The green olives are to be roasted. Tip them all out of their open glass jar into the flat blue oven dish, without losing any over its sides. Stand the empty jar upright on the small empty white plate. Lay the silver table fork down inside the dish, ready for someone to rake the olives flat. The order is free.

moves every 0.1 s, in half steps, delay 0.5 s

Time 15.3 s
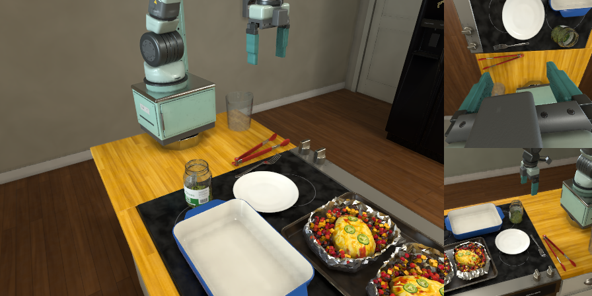C531 R530555450500600500421500438094e471475502

hold
R494506497500498498500
R483516490499496496500
R474524484499494492500
R470530482498490488500
R467534477496484481500
R461538475495478477500
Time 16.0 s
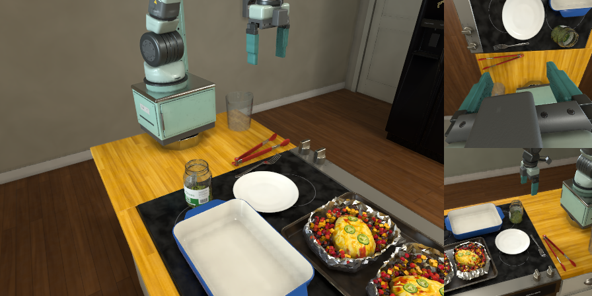C531 R530555450500600500421500438094e471475502

R457542472495476473500
R459542474495476473500
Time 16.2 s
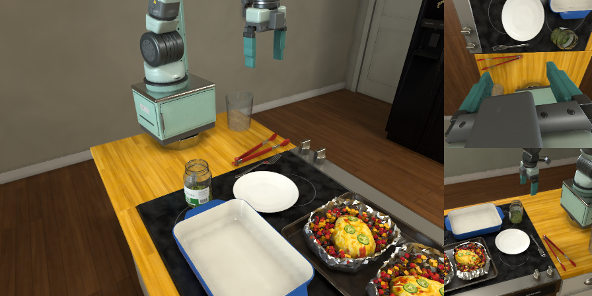C531 R528558448502600499423501437094e470475502

R457542474495476473500
R457542474495476473500
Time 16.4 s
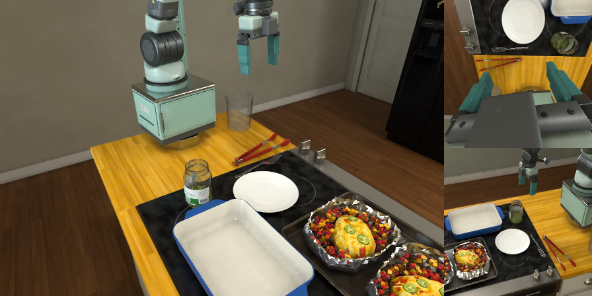C531 R524562446510599499427506432094e466474502

R457544474494476471500
R459542474493474473500
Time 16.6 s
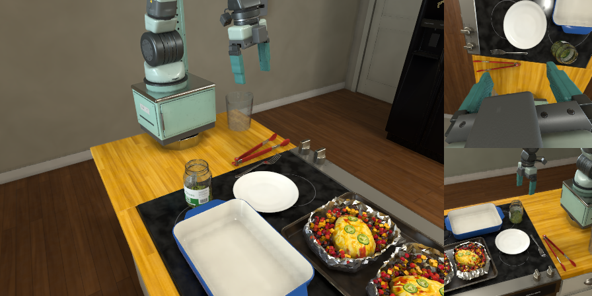C531 R520566443517598498433511427094e465473502

R459542474495474473500
R457542476495474473500
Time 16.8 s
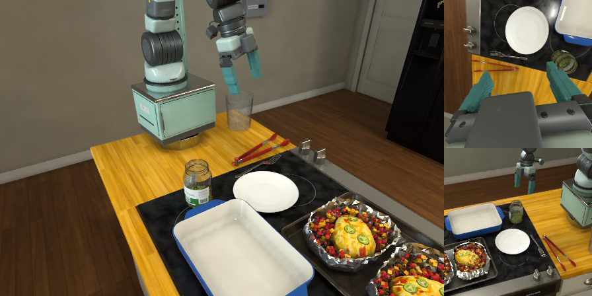C531 R514571440530595499443517420094e461473500

R456544478494476471500
R459542476494476471500
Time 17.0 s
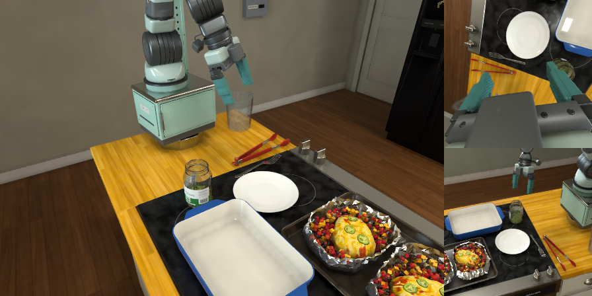C531 R511575438538593500450520416094e460473499

R459542476493474473500
R458542478495474475500
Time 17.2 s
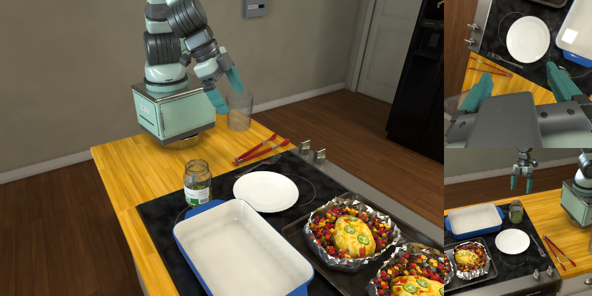C531 R506580435547588502460523411094e458475494

R458544478495476473500
R456546478496476471500
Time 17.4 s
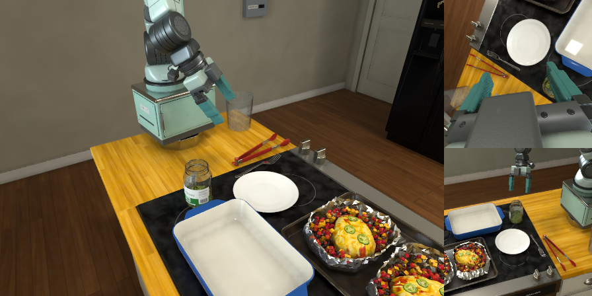C531 R501584432555583505471525408094e455477487

R458544480495476473500
R458544480493476473500
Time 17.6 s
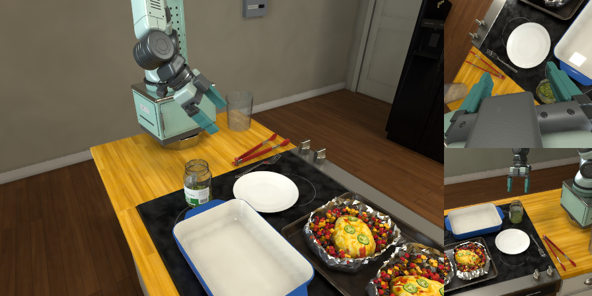C531 R497589430564577509483526405094e452481478

R456546480493476473500
R456548480495476473500
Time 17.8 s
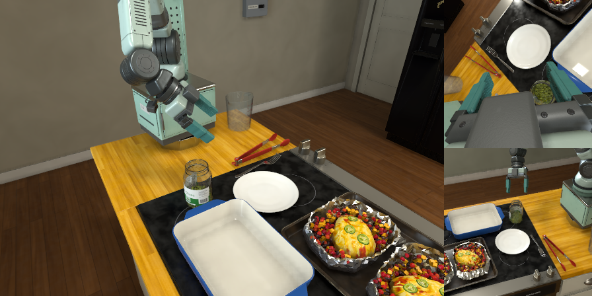C531 R492594427570570514494525403094e447486470

R458548482495476473500
R460548483495476473500
